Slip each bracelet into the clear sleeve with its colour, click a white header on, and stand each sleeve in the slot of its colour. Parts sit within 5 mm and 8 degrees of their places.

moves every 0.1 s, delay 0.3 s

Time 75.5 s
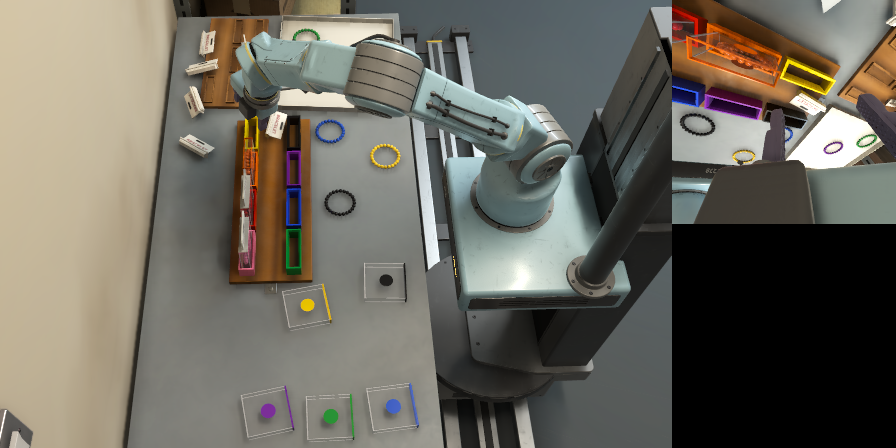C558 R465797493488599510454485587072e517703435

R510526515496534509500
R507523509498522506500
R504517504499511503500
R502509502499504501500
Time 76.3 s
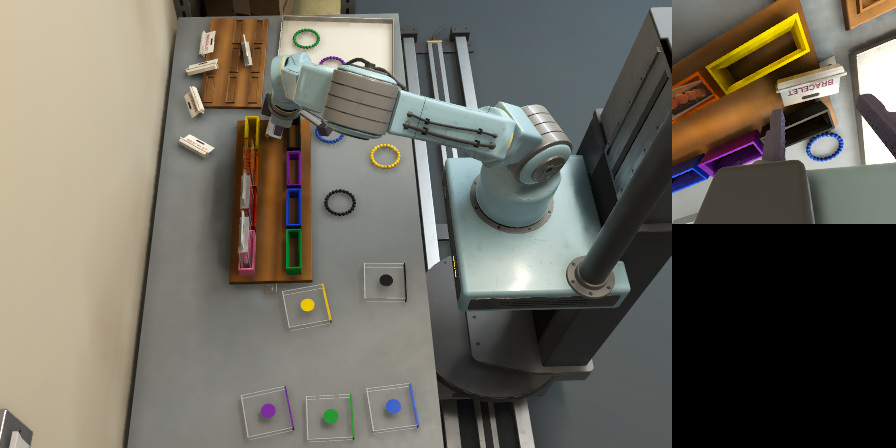C558 R471812502480597515521490597072e510713435

R497505500501501500500
R494510500502502501500
R493512499
R495511500501501500500
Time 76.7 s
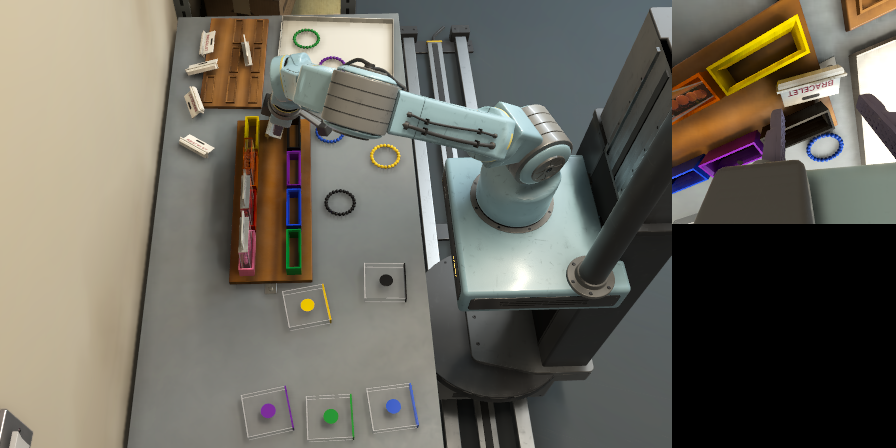C558 R470812502480597516522489597072e509714434

R497510501
R498507501
R499503502
R500502502499500501500
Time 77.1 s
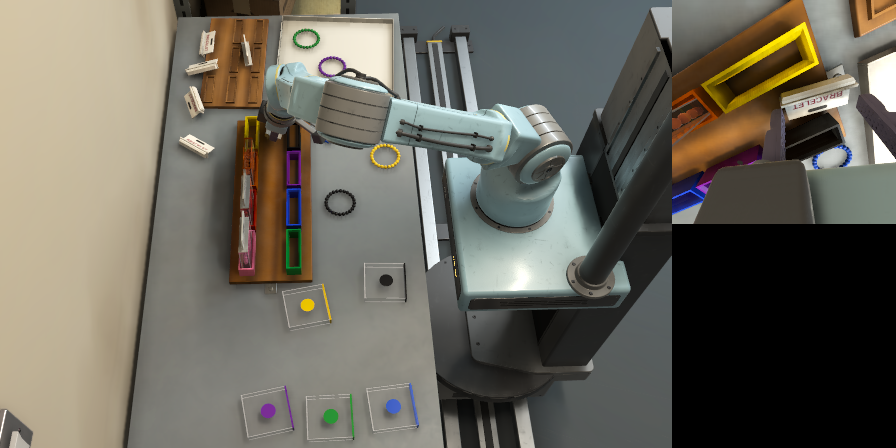C558 R468817502480596518524487596072e506718434

R500502502496499501500
R500502502493499501500
R500502501494499501500
R500502501496499501500
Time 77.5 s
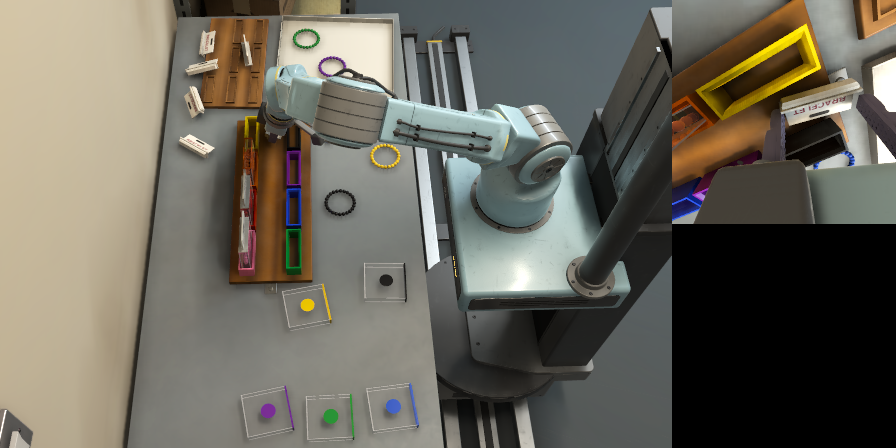C558 R468818502479597515523490597072e506717436

hold
R500501500499500500500
hold
R500501500500500500460
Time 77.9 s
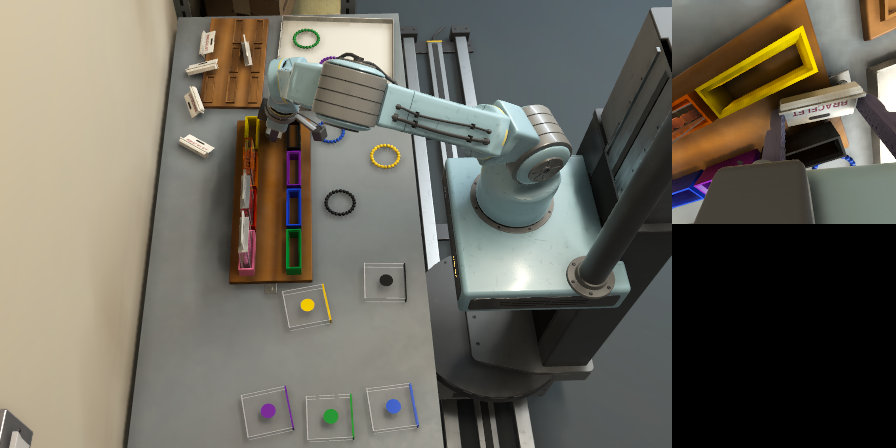C558 R468818503477597508522497597072e506716441

R500501500500500500460
R500501500500500500460
R500501500500500500490
R500501500500499500490
R500501500500500500490
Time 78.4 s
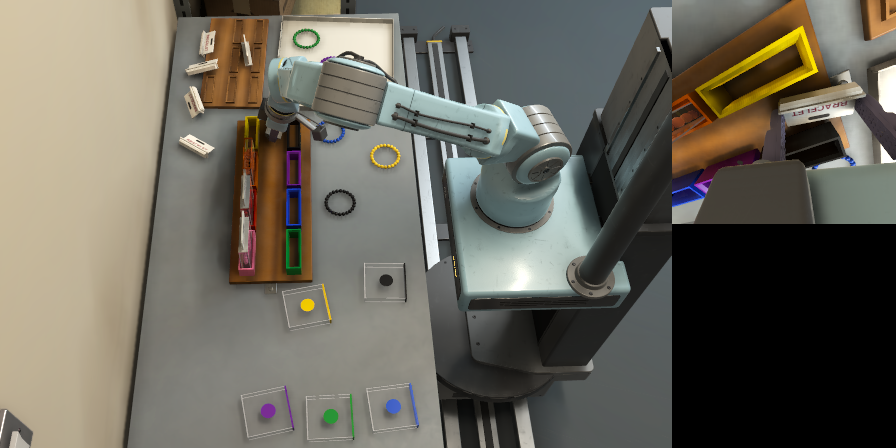C558 R468818503477597508522498597069e506716442

R500501500500500500500
hold
hold
hold
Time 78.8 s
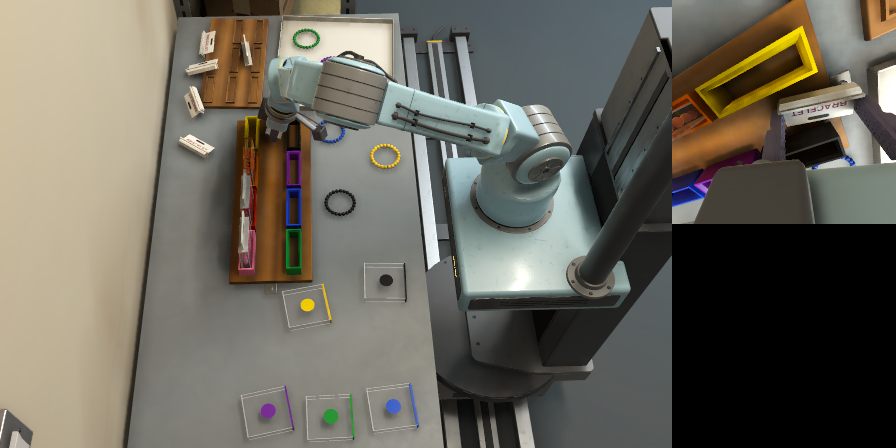C558 R468818503477597508522498598069e506716442

hold
R500492499e502497496
R499480499498503500500e507490496
R498466496491511502500e514480501
R498458495484519504500e518474507
R497461492479525506500e516476512
R496469491475530506500e512481514
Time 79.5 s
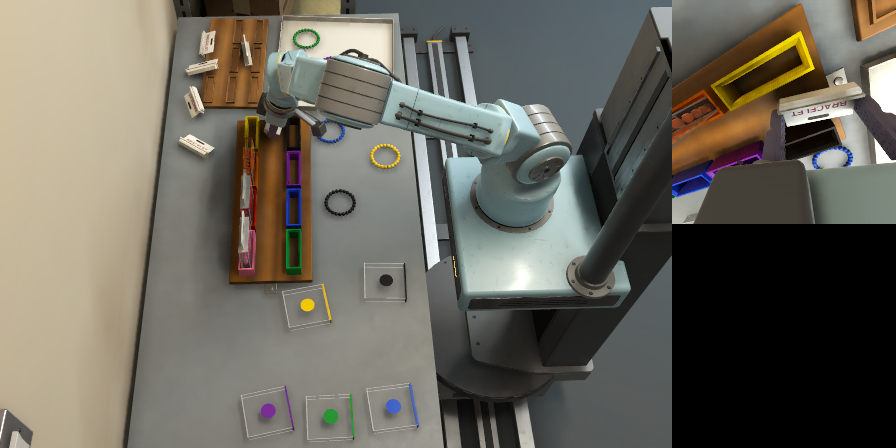C558 R467810502476597504529503596069e509711441

R495476491473531506500e509486515
R495480491472531506500e507489515
R495484491472531506500
R495487491472530506500
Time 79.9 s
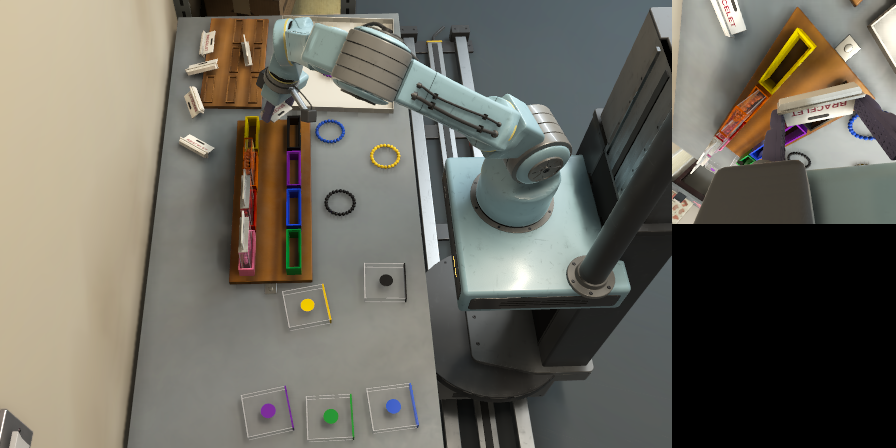C558 R466796498464592483563537568069e515702446

R495489492472529506500
R495490493471529506500
R495491493470528507500
R495492493471527507500e499501504
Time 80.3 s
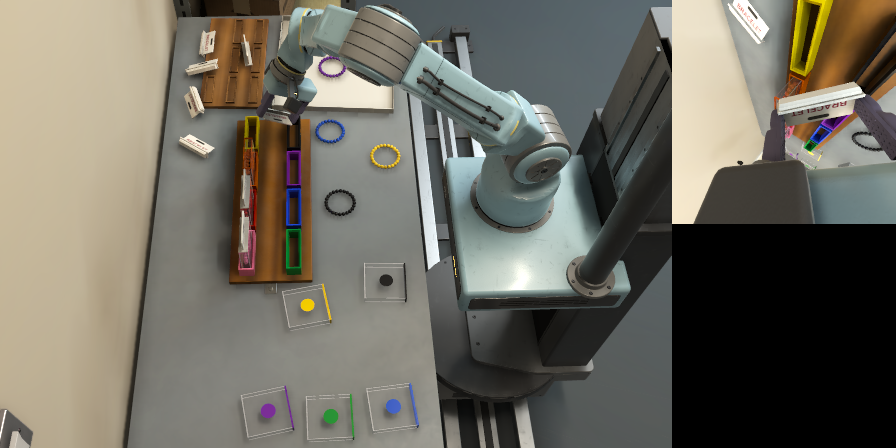C558 R464790494445577468578561513069e517699451

R495494493471526507500e497503502
R494495493470525508500e496505503
R495496495469524510500e494506504
R495497494469523511500e491509503
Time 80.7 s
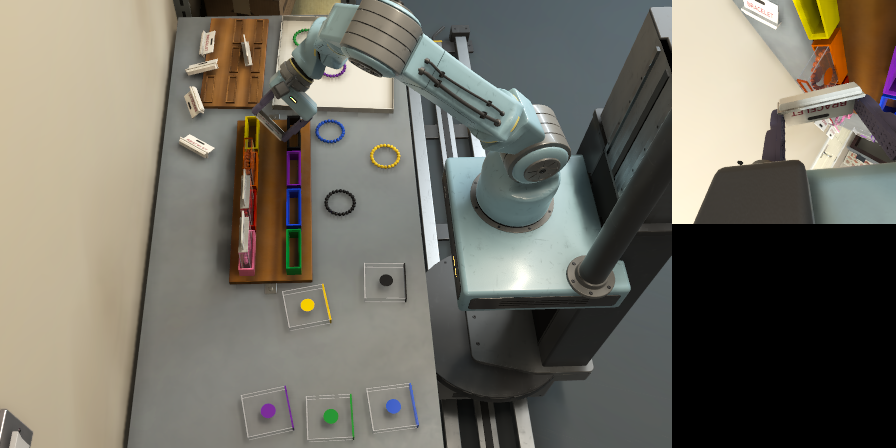C558 R461786491423555467564561453069e517699454

R496499495470521512500
R496502495470520513500
R496506496471519514500
R497510496474517513500
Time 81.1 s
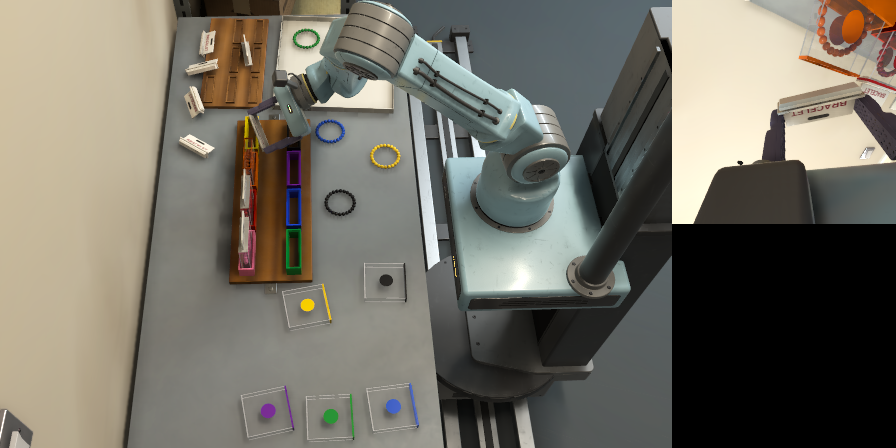C558 R459785489406527478531536412069e513703455

R498513497482511510500
R499513498490506507500
R499509499
R500503499499500501500
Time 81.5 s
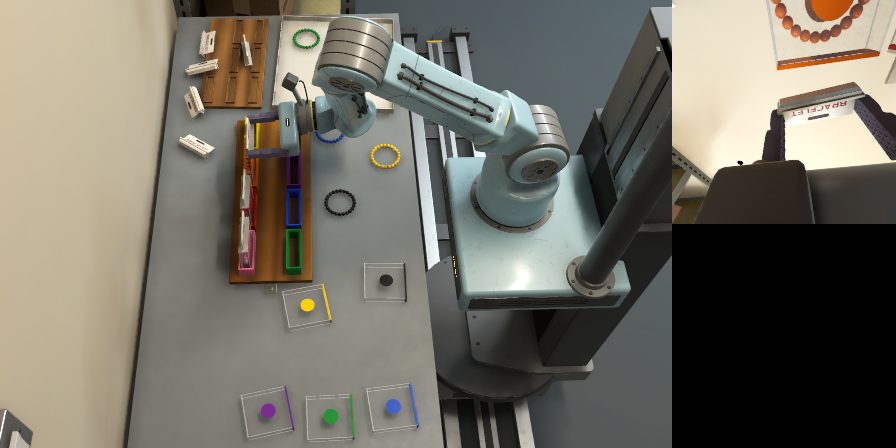C558 R457789487400504496504504400069e506712456

hold
R500500500500500500500
hold
hold
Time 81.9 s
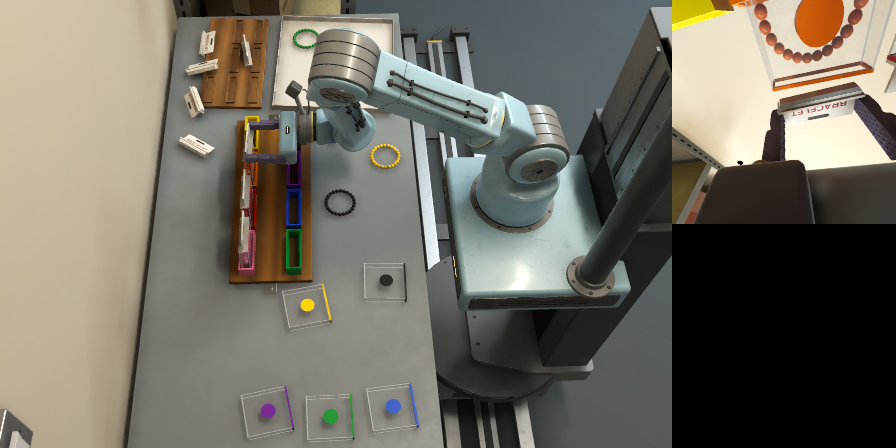C558 R457791487400500498502500400069e504715456

R499502499
R498504499500499499500
R498508499
R500511500e493512497
R500514500
R500515500
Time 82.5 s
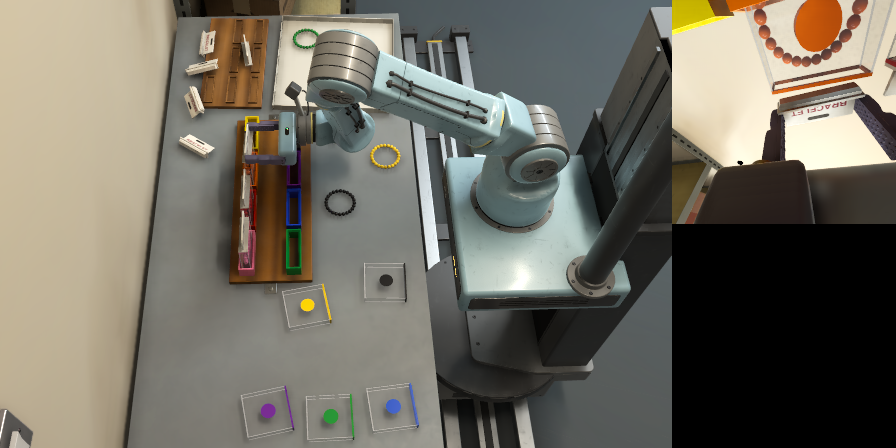C558 R457792487400501498502500400069e503717456

R500516500
R501520499
R501519499
hold
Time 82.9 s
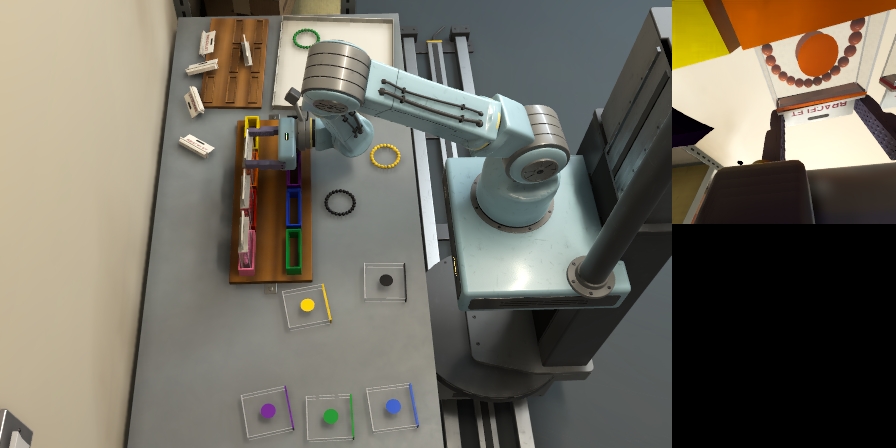C558 R457796487400498497503498400069e500723455

hold
R500512498
R500506499
R501499499
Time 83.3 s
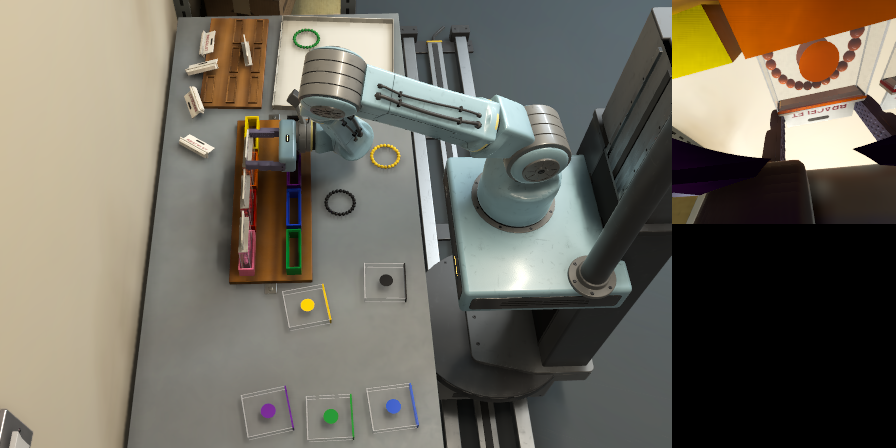C558 R457796487400495498502498400069e499724455

R501495499
R501494500
hold
hold
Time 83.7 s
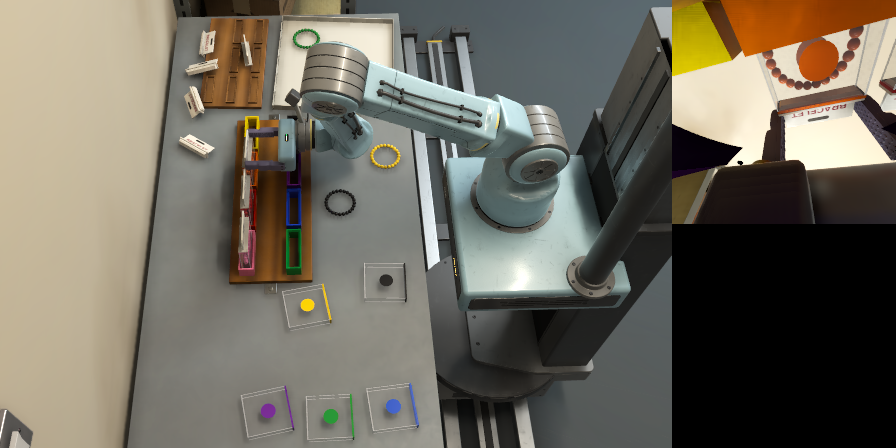C558 R456796486400500498502499400069e501720455

hold
R501502500
R501504499
R501505499
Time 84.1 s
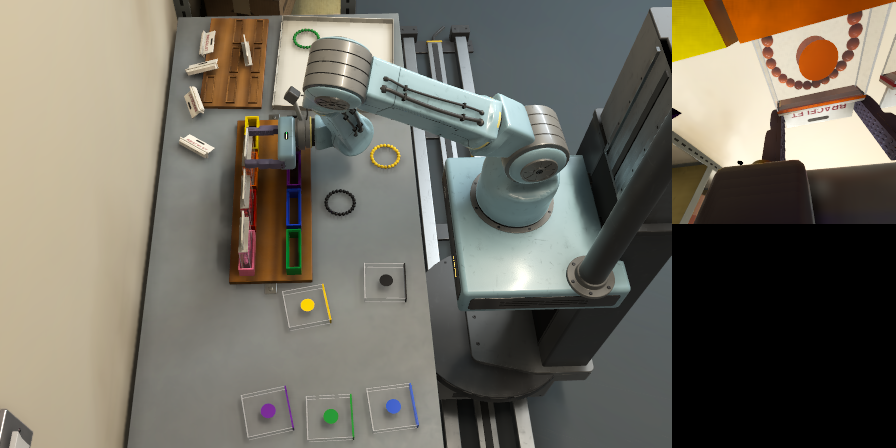C558 R456795486400500497503500400069e502719455

R501503499500500500510
R501502500
hold
hold
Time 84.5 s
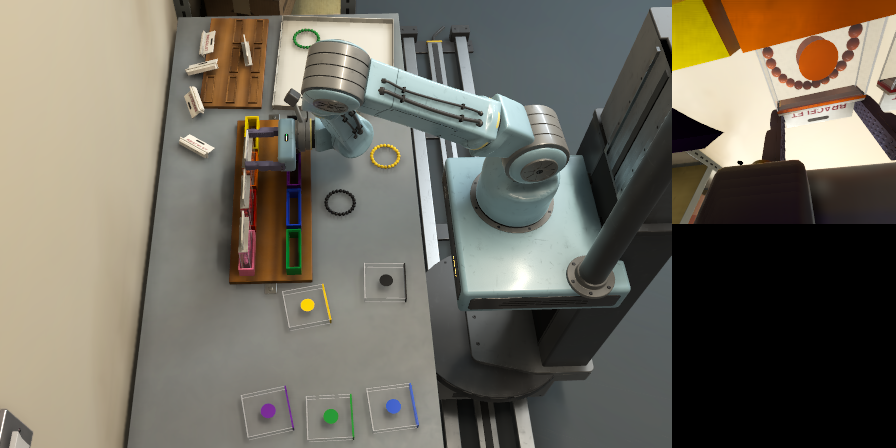C558 R457796486400500498502500400071e501721455

R502502500500500499500
R504503500
R508503500
R510501501
R505491504500500496500
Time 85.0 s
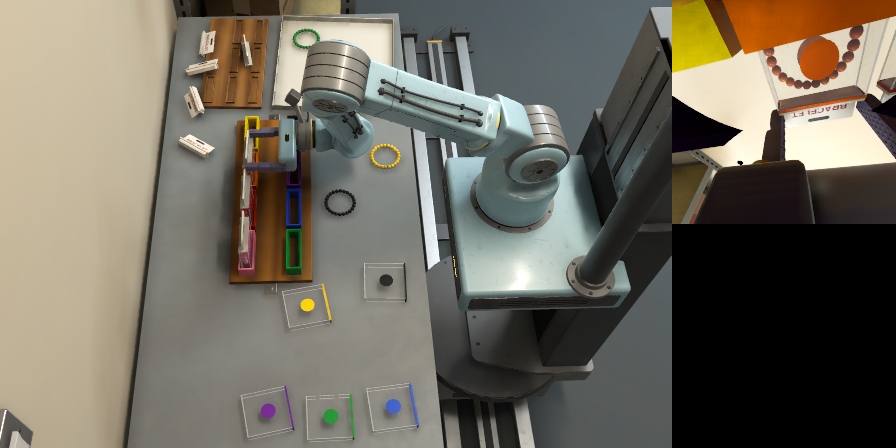C558 R457796486400500498502499400072e501721455

R500481508499500493460e518470502
R501479513499500487460e524464494
R506486516498500481460e526466487
R511491520498501477468e525471483
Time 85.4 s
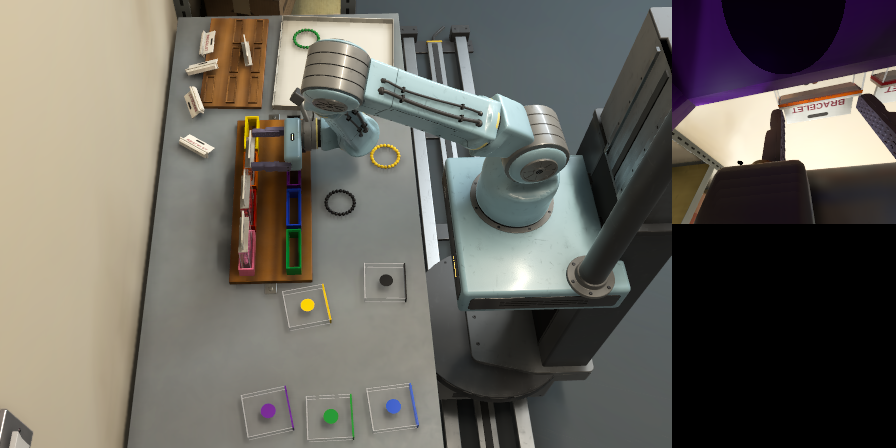C558 R459793487400503498502499400072e504715456

R517500522498501472500e523474488
R522509522497502468500e522476497
R527515524497503466500e519480503
R529519523498503466500e513487505
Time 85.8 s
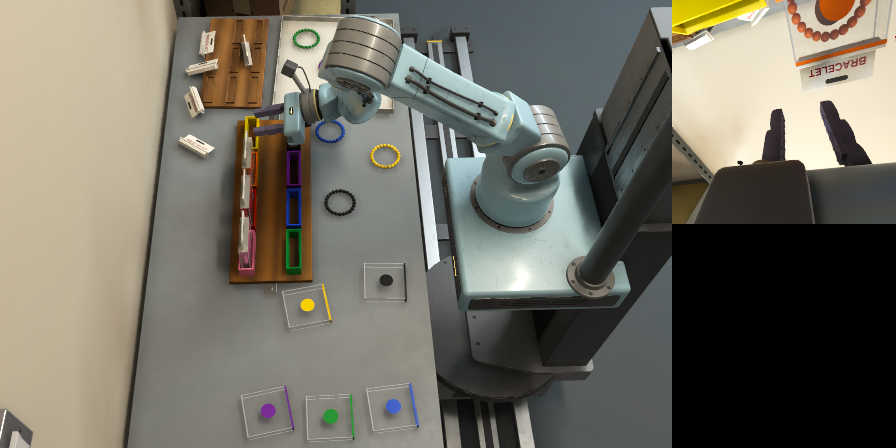C558 R463788495405532497502496400025e515702451

R532522523498503466500e505494506
R533525522499504466500e496503505
R535527522500504465500e487512502
R536528520500504466500e478523499
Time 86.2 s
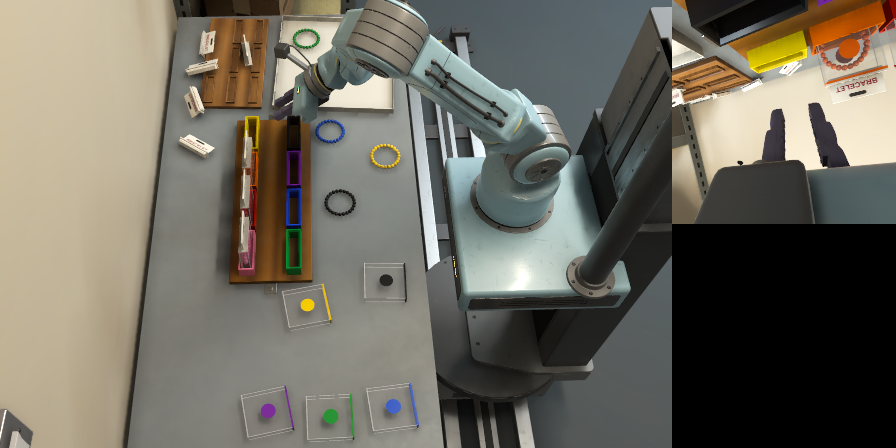C558 R475795504432573497495492400025e520696453

R536529518500505468500
R534529515500504472500
R526524509500503480500
R517516503500502489500
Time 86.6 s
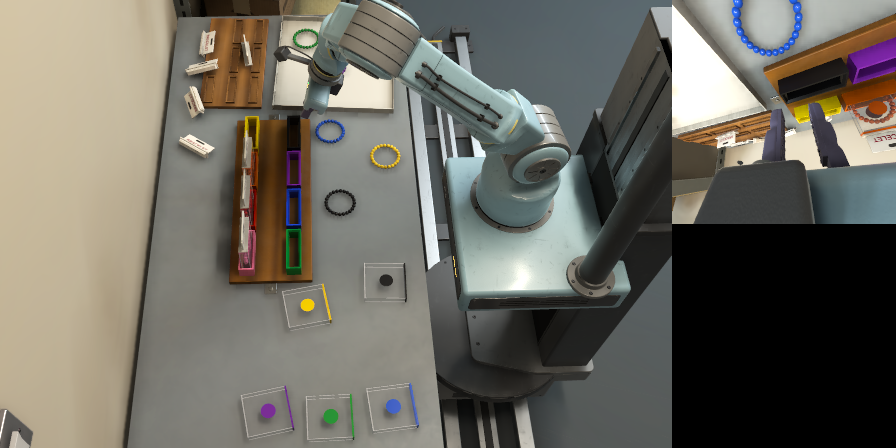C558 R490806514475597499486496401025e512704453

R508508500
hold
hold
hold
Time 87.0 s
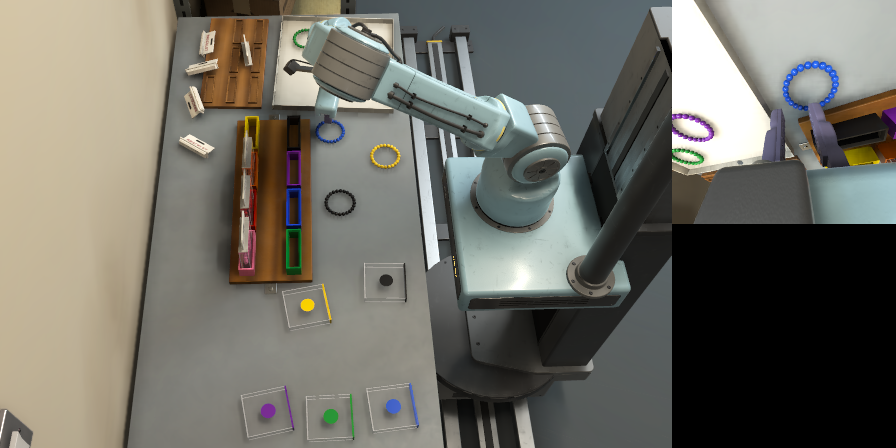C558 R500815517500600500482500402025e506713453

hold
R499507500
R499514501500499500500
R499516501
R500513500
